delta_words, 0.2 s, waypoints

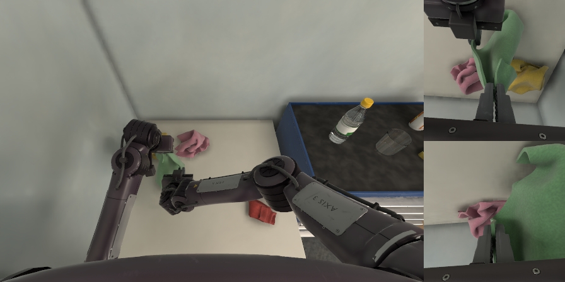R -125 745 378, -1 58 82, -100 1 -2, 4. L -175 590 377, 0 93 36, -100 0 0, 3. Base. Head 0 54. Camera 1644, 0 82 58, 100 0 0

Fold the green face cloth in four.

R right 27 up 16 tipnear 6 ccw 8 tipright 7 open 2 L right 1 up 3 tipaway 0 close 3 B500501500 E502499
